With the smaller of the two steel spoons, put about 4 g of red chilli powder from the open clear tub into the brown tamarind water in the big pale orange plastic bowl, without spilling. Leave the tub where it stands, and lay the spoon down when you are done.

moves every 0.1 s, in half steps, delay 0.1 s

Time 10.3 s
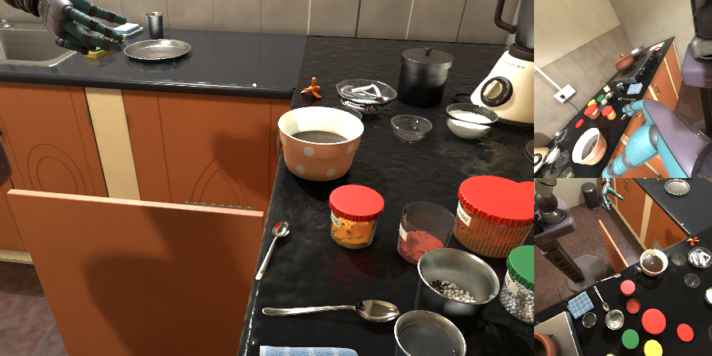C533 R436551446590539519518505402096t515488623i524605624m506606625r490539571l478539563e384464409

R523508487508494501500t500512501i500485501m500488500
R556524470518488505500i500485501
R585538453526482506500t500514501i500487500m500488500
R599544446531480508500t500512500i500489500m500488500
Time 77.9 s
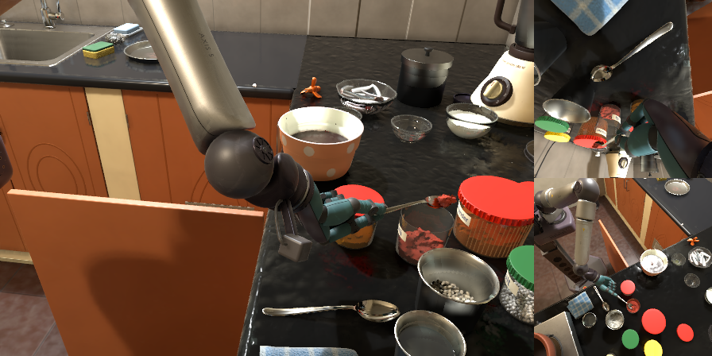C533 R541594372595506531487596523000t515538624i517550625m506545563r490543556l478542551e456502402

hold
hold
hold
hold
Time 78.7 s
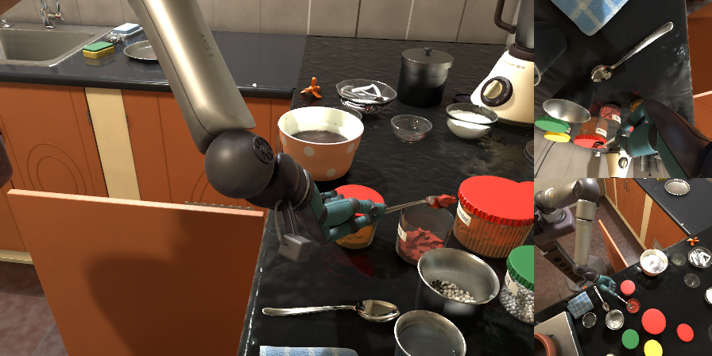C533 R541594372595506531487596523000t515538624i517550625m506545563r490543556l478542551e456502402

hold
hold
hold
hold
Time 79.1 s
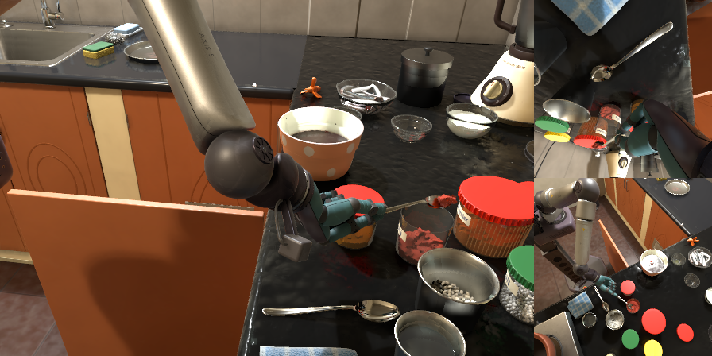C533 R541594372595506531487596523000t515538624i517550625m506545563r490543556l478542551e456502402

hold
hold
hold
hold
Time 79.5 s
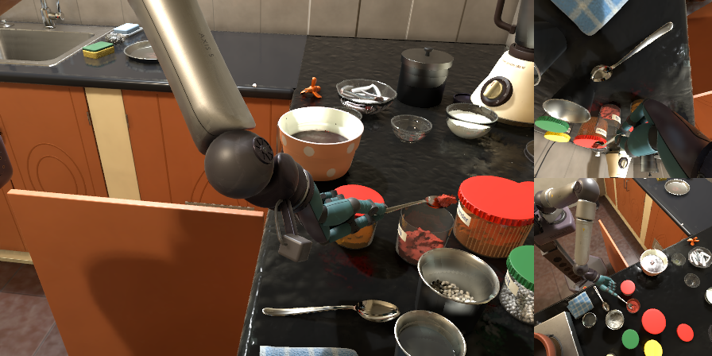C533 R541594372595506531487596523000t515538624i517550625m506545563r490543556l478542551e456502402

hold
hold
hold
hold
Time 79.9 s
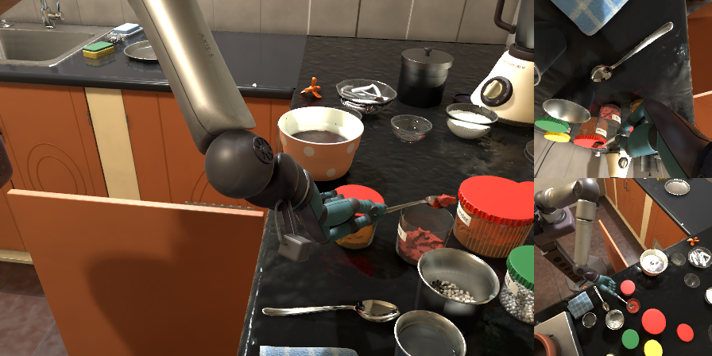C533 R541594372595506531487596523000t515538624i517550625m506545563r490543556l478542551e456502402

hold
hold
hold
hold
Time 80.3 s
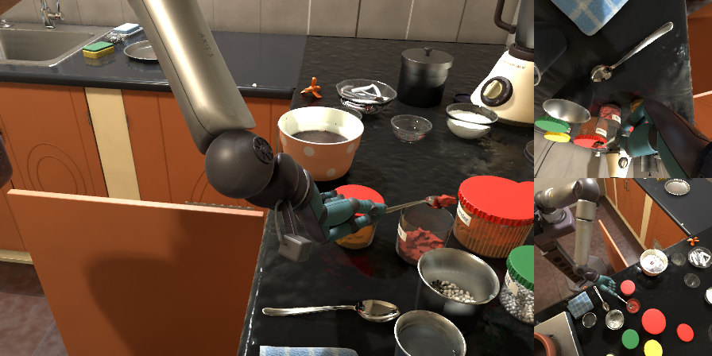C533 R541594372595506531487596523000t515538624i517550625m506545563r490543556l478542551e456502402

hold
hold
hold
hold
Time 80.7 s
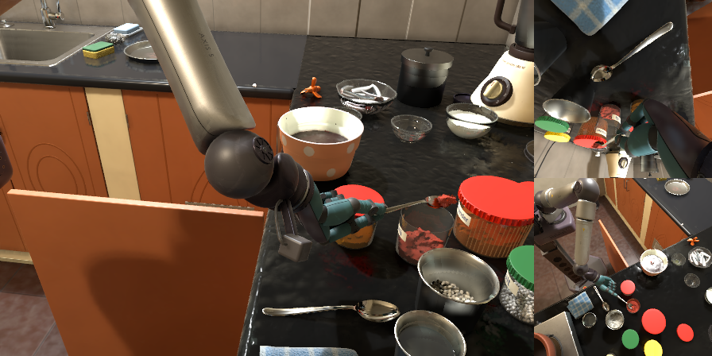C533 R541594372595506531487596523000t515538624i517550625m506545563r490543556l478542551e456502402

hold
hold
hold
hold
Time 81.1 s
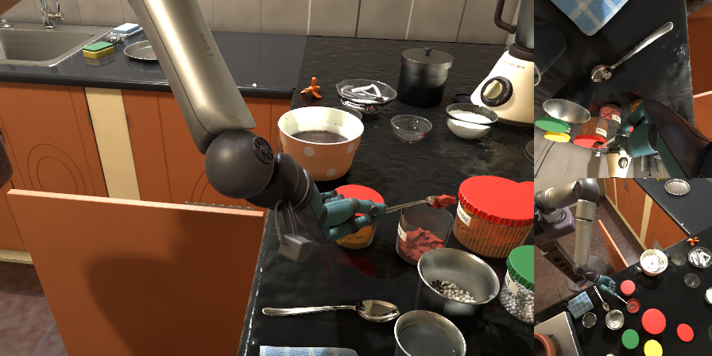C533 R541594372595506531487596523000t515538624i517550625m506545563r490543556l478542551e456502402

hold
hold
hold
hold
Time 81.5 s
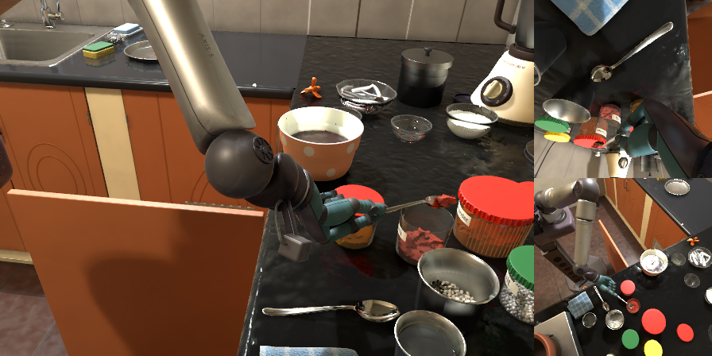C533 R541594372595506531487596523000t515538624i517550625m506545563r490543556l478542551e456502402

hold
hold
hold
hold
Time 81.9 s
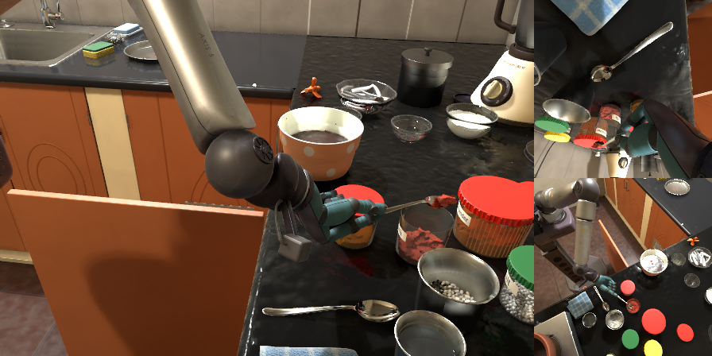C533 R541594372595506531487596523000t515538624i517550625m506545563r490543556l478542551e456502402

hold
hold
hold
hold
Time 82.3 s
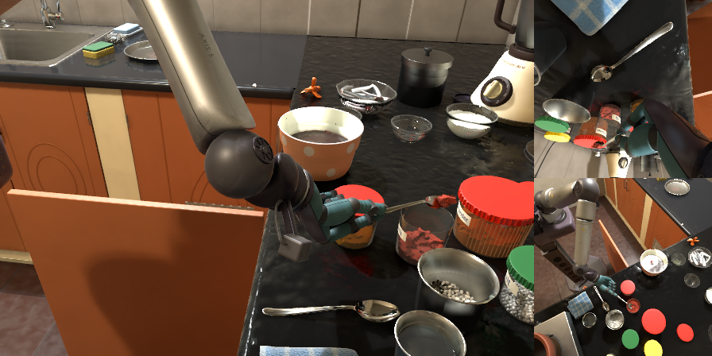C533 R541594372595506531487596523000t515538624i517550625m506545563r490543556l478542551e456502402

hold
hold
hold
hold
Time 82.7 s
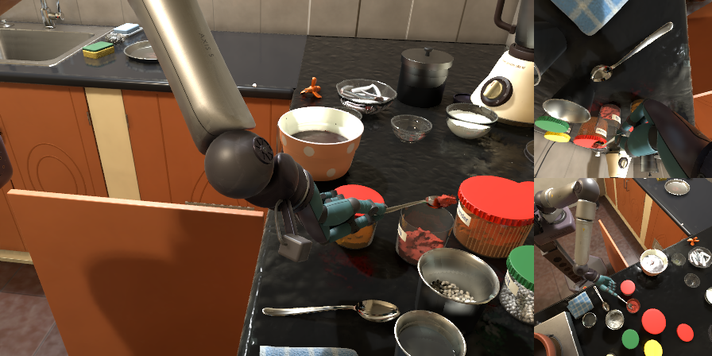C533 R541594372595506531487596523000t515538624i517550625m506545563r490543556l478542551e456502402

hold
hold
hold
hold
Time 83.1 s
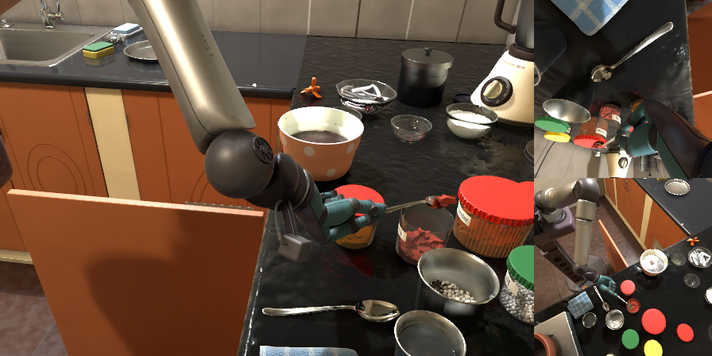C533 R541594372595506531487596523000t515538624i517550625m506545563r490543556l478542551e456502402

hold
hold
hold
hold
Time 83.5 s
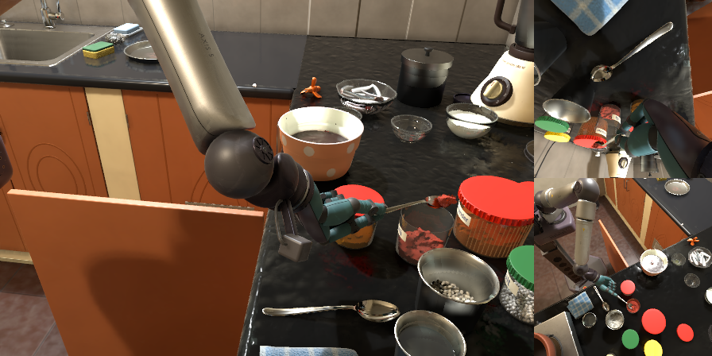C533 R541594372595506531487596523000t515538624i517550625m506545563r490543556l478542551e456502402

hold
hold
hold
hold
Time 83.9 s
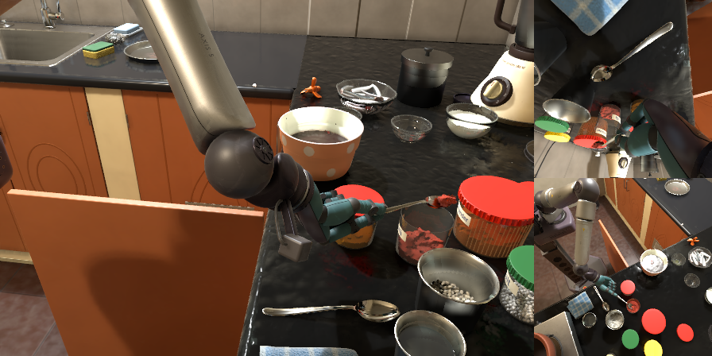C533 R541594372595506531487596523000t515538624i517550625m506545563r490543556l478542551e456502402

hold
hold
hold
hold
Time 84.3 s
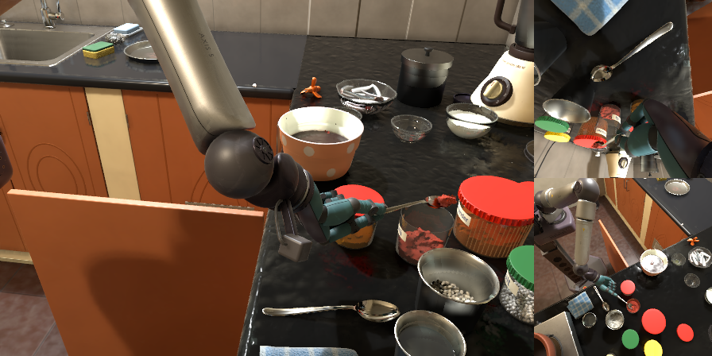C533 R541594372595506531487596523000t515538624i517550625m506545563r490543556l478542551e456502402

hold
hold
hold
hold
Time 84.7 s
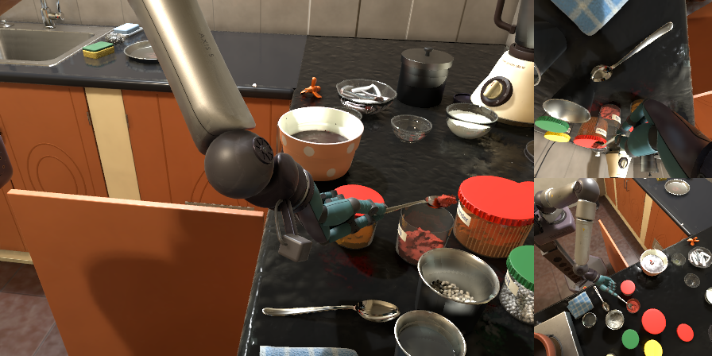C533 R541594372595506531487596523000t515538624i517550625m506545563r490543556l478542551e456502402

hold
hold
hold
hold
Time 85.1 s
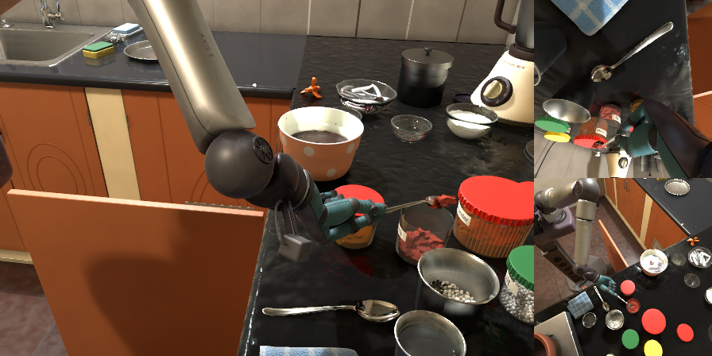C533 R541594372595506531487596523000t515538624i517550625m506545563r490543556l478542551e456502402

hold
hold
hold
hold
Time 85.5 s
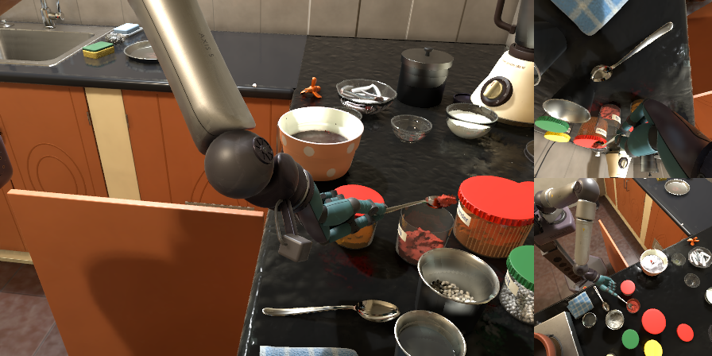C533 R541594372595506531487596523000t515538624i517550625m506545563r490543556l478542551e456502402

hold
hold
hold
hold
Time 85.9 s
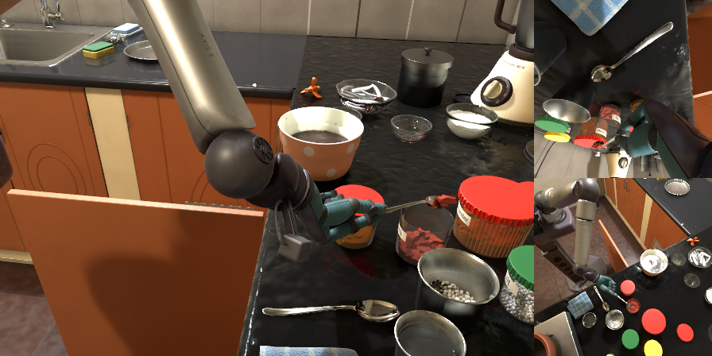C533 R541594372595506531487596523000t515538624i517550625m506545563r490543556l478542551e456502402

hold
hold
hold
hold
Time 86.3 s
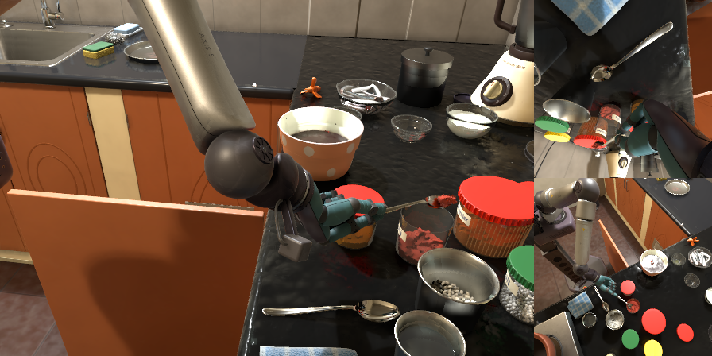C533 R541594372595506531487596523000t515538624i517550625m506545563r490543556l478542551e456502402

hold
hold
hold
hold
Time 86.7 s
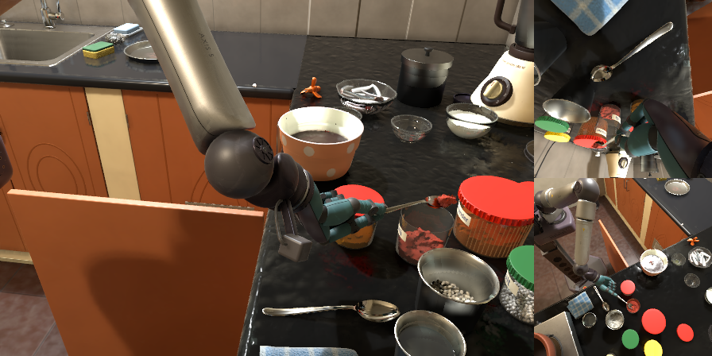C533 R541594372595506531487596523000t515538624i517550625m506545563r490543556l478542551e456502402

hold
hold
hold
hold
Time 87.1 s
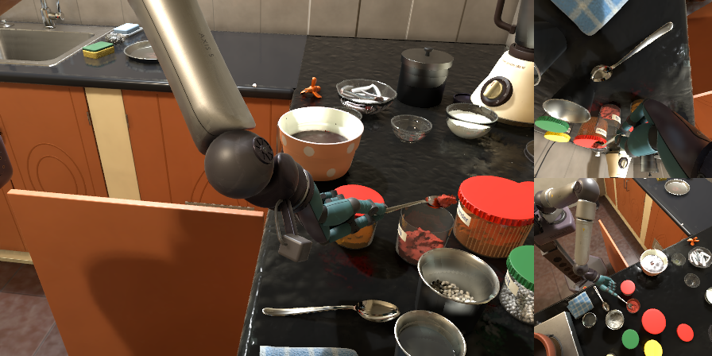C533 R541594372595506531487596523000t515538624i517550625m506545563r490543556l478542551e456502402

hold
hold
hold
hold
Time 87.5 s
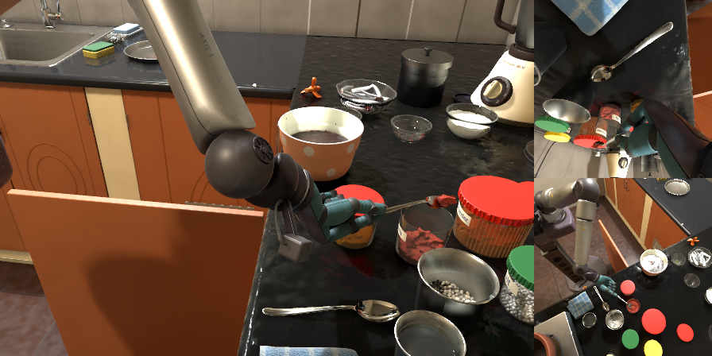C533 R541594372595506531487596523000t515538624i517550625m506545563r490543556l478542551e456502402

hold
hold
hold
hold
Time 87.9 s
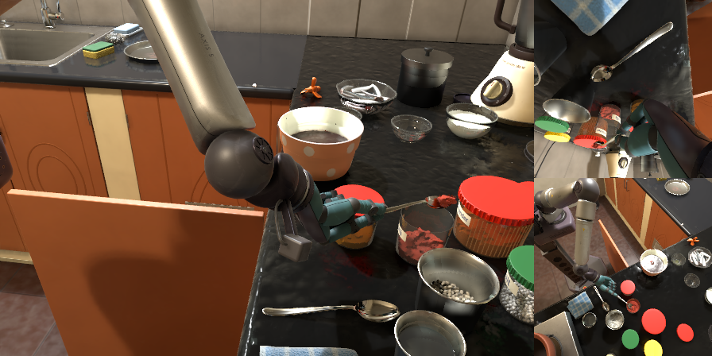C533 R541594372595506531487596523000t515538624i517550625m506545563r490543556l478542551e456502402

hold
hold
hold
hold
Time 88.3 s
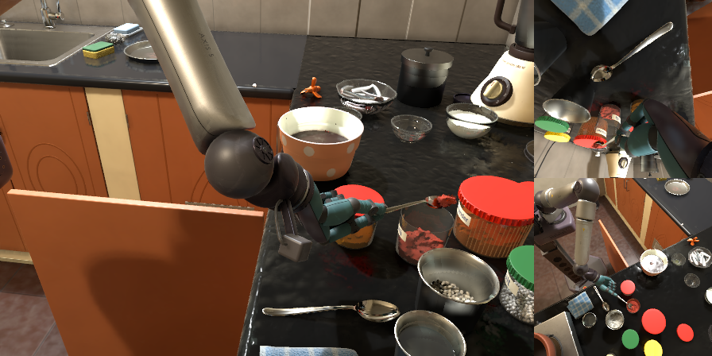C533 R541594372595506531487596523000t515538624i517550625m506545563r490543556l478542551e456502402

hold
hold
hold
R491484515504496496500
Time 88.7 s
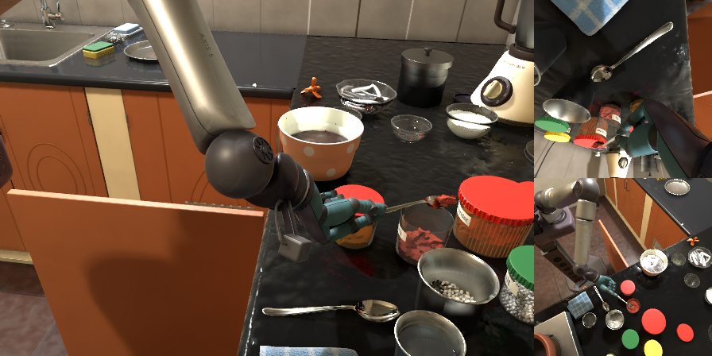C533 R541594372595506531487596523000t515538624i517550625m506545563r490543556l478542551e456502402

R482472533506494494500
R467466556506492494500
R458472571504490496500
R451480583502490498500
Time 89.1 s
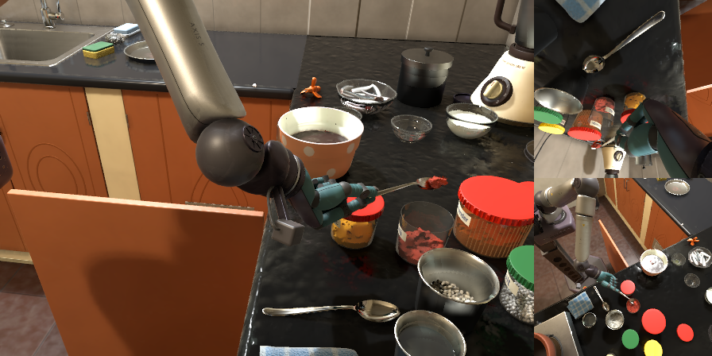C533 R538591377594503534488596525000t515538624i517550625m506545563r490543556l478542551e454499404

R447484588500490498500
R446488590500490500500
R446490590500490500500
R447494588500490500500
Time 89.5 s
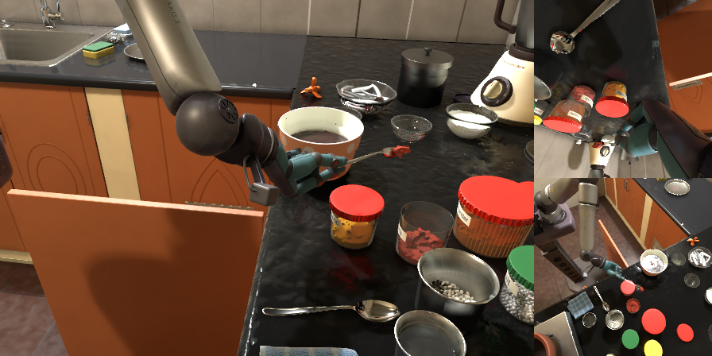C533 R528588395592502540487596525000t515538624i517550625m506545563r490543556l478542551e445493411

R449496587500488500500
R453498581500488500500
R457498577500488500500
R461500575498490500500
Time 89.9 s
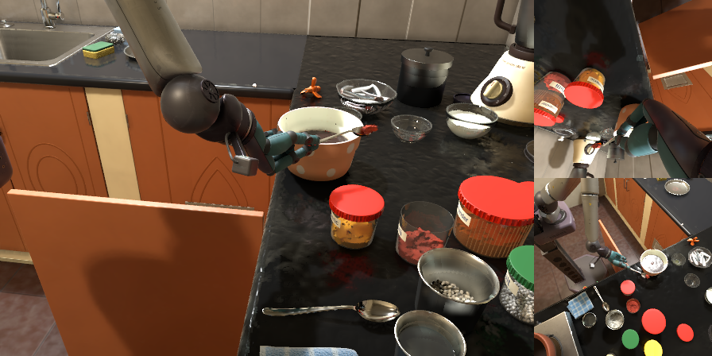C533 R520587410589502546486596524000t515538624i517550625m506545563r490543556l478542551e435490418

R463502575496490502500
R463504575496488502500
R465506574496488502500
R465508574494486502500e467494514
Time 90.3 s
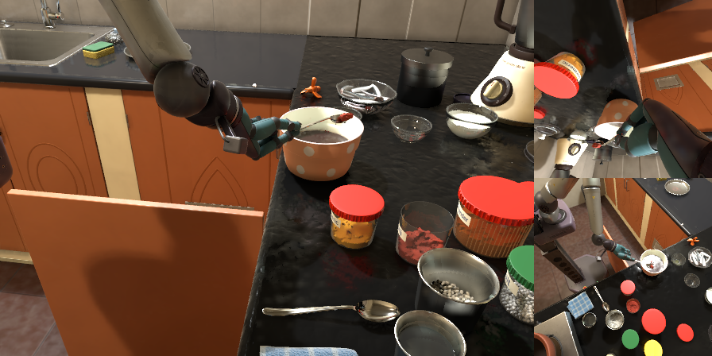C533 R513588424585504552483596520000t515538624i517550625m506545563r490543556l478542551e427488422

R468510570494488502500
R477508548496490502500
hold
hold
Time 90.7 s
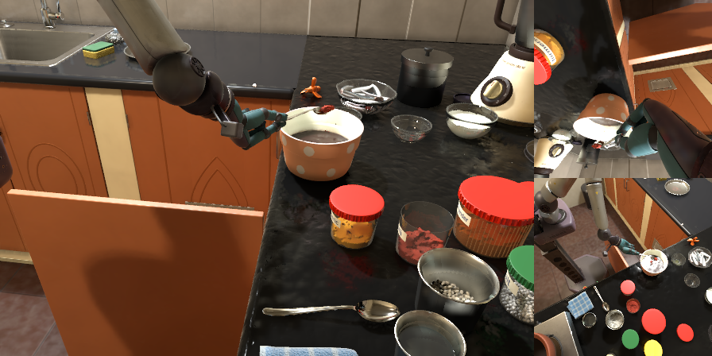C533 R509590435582507557481597516000t515538624i517550625m506545563r490543556l478542551e422487425

R500498498500500500500
hold
R500498498
hold
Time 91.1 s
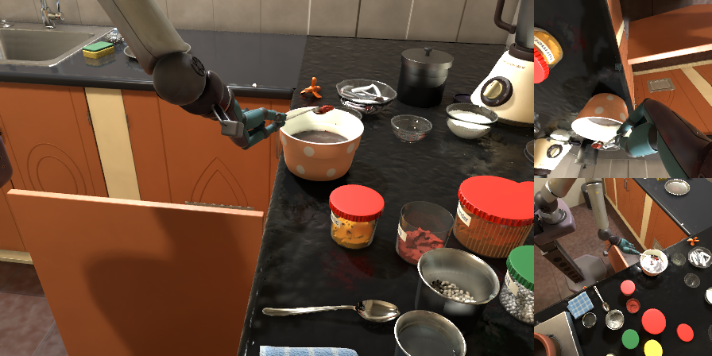C533 R508590436581507558480597516000t515538624i517550625m506545563r490543556l478542551e422487425

hold
hold
hold
hold
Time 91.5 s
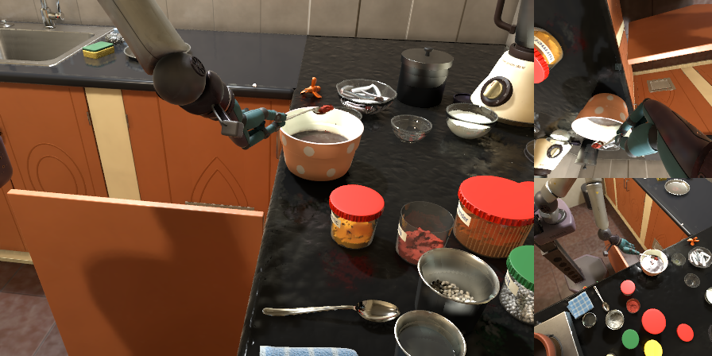C533 R508590436581507558480597516000t515538624i517550625m506545563r490543556l478542551e422487425

hold
hold
hold
hold
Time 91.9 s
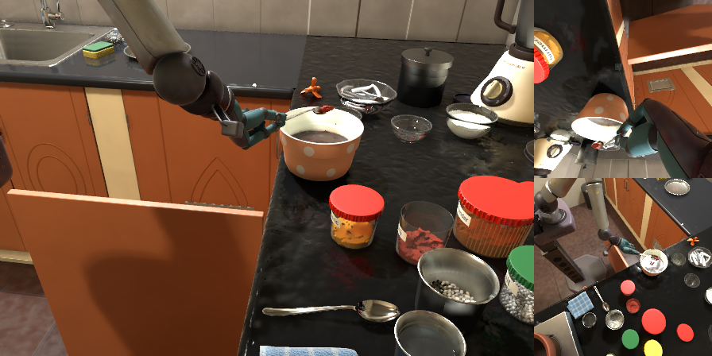C533 R508590436581507558480597516000t515538624i517550625m506545563r490543556l478542551e422487425

hold
hold
hold
hold
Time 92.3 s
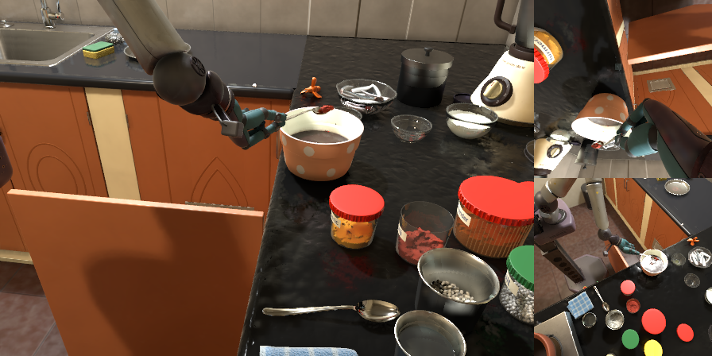C533 R508590436581507558480597516000t515538624i517550625m506545563r490543556l478542551e422487425

hold
hold
hold
hold
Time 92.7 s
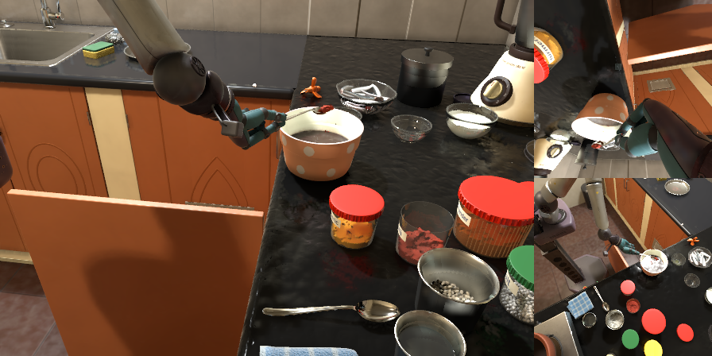C533 R508590436581507558480597516000t515538624i517550625m506545563r490543556l478542551e422487425

hold
hold
hold
hold
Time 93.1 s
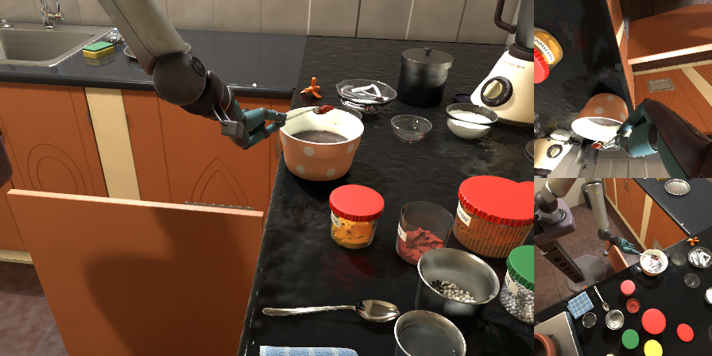C533 R508590436581507558480597516000t515538624i517550625m506545563r490543556l478542551e422487425

hold
hold
hold
hold
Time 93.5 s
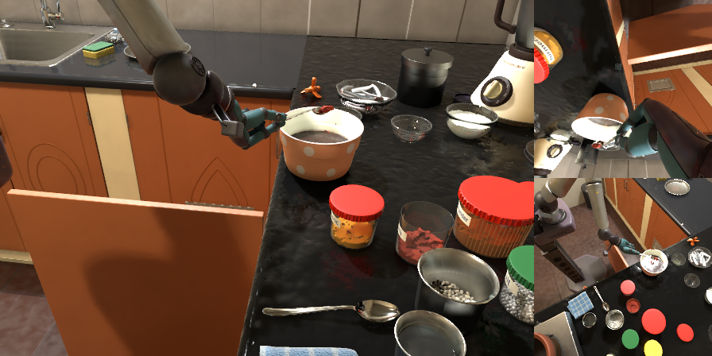C533 R508590436581507558480597516000t515538624i517550625m506545563r490543556l478542551e422487425

hold
hold
hold
hold
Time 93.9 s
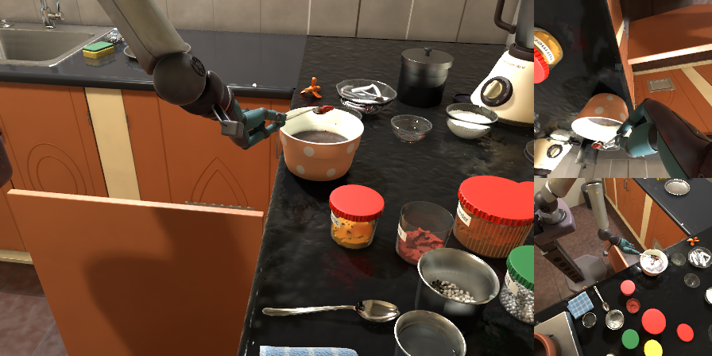C533 R508590436581507558480597516000t515538624i517550625m506545563r490543556l478542551e422487425

hold
hold
hold
hold
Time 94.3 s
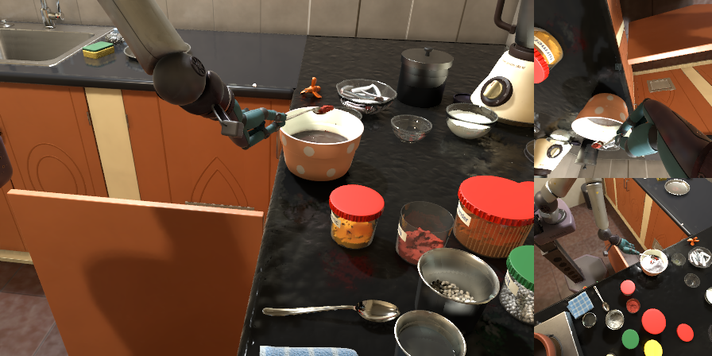C533 R508590436581507558480597516000t515538624i517550625m506545563r490543556l478542551e422487425

R502498500486496501500
R506496500472494502500
R510492501462490502500
R510492501458490501500
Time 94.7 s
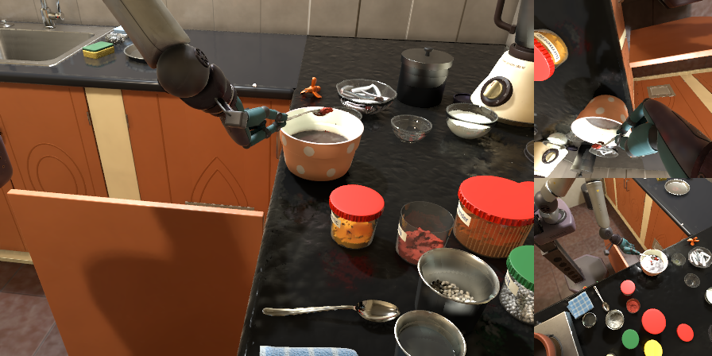C533 R509590436580514559479598506000t515538624i517550625m506545563r490543556l478542551e421486425

R510492501458488499500
R510492501458488499500
R510492501460488497500
R510492501460488497500
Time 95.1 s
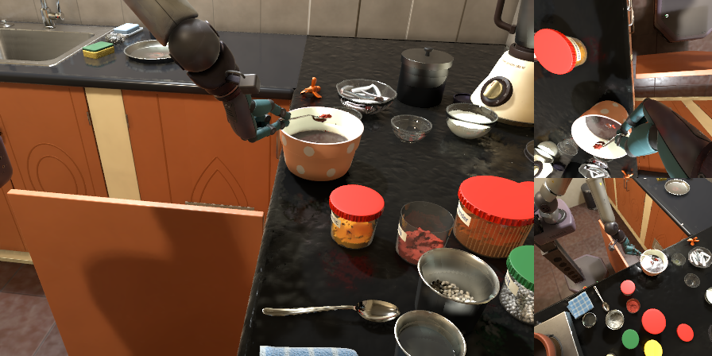C533 R510590437576527559479596482000t515538624i517550625m506545563r490543556l478542551e417483423

R508492501460486495500
R508492501459486493500
R508492499459484493500
R508494501459484493500
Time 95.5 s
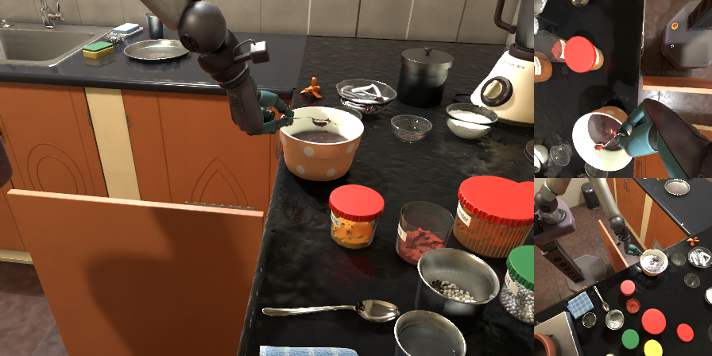C533 R512589437572540557485589457000t515538624i517550625m506545563r490543556l478542551e414483425

R508494499461484492500
R506494500461484490500
R506492500463482490500
R506492502463480488500
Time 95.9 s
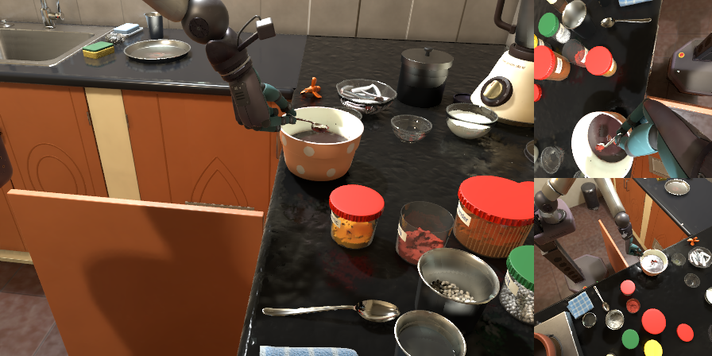C533 R514588438568551553496575433000t515538624i517550625m506545563r490543556l478542551e406491434

R506494502465478486500
R504494500467478486500
R504494500469476484500
R504494500469476482500
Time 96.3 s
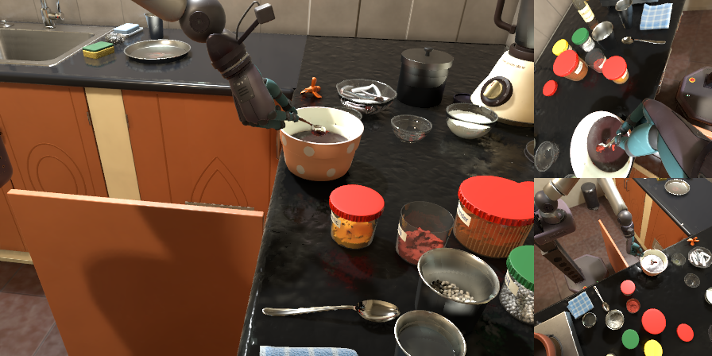C533 R515587438565557550511558420000t515538624i517550625m506545563r490543556l478542551e400499440

R504496498471474482500
R504494498471474482500
R504494498473474482500
R502494500475476482500
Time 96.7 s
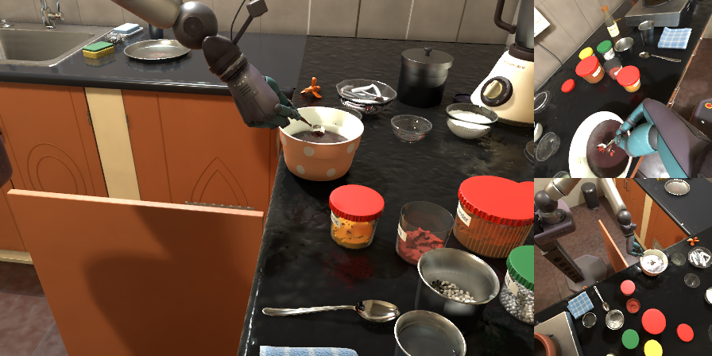C533 R515587438564559550530540414000t515538624i517550625m506545563r490543556l478542551e396503442

R500496500483482487500
R500498498
hold
hold
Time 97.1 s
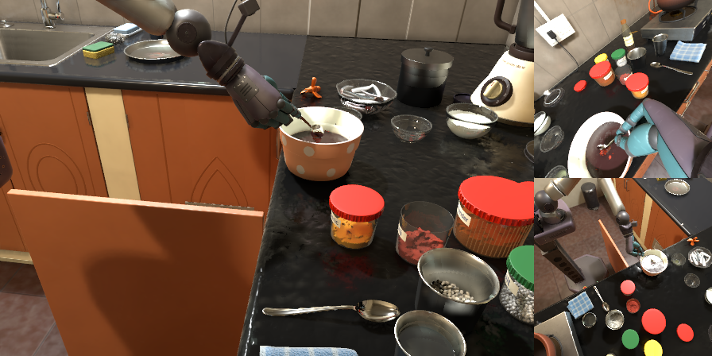C533 R515586439563559550541529414000t515538624i517550625m506545563r490543556l478542551e394505443

hold
hold
hold
hold
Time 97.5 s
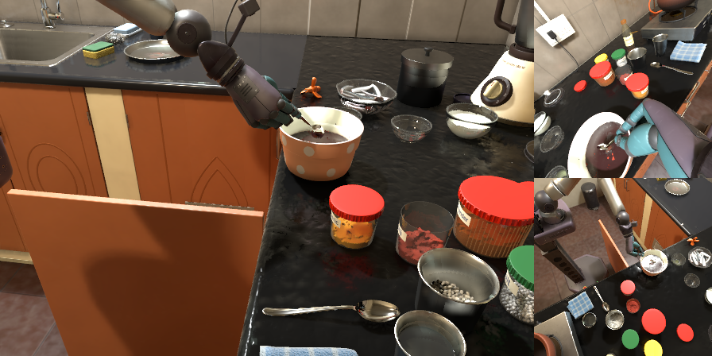C533 R516586439563559550541529414000t515538624i517550625m506545563r490543556l478542551e394505443

R500500496
hold
hold
hold
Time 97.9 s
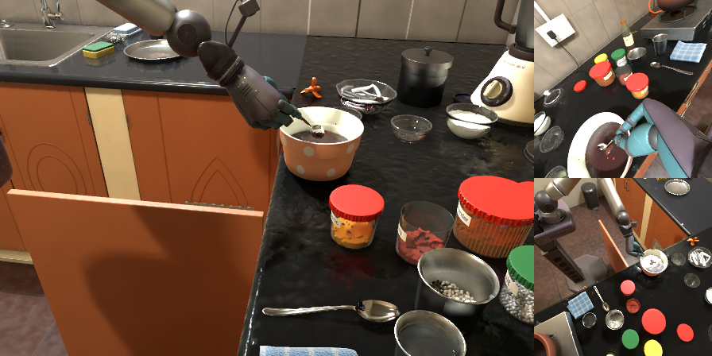C533 R516586438563559550541529414000t515538624i517550625m506545563r490543556l478542551e394505443

hold
hold
hold
hold
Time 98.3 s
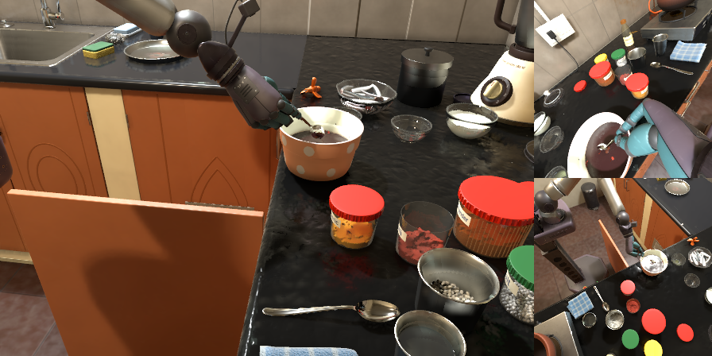C533 R516586438563559550541529414000t515538624i517550625m506545563r490543556l478542551e394504443

hold
hold
hold
hold
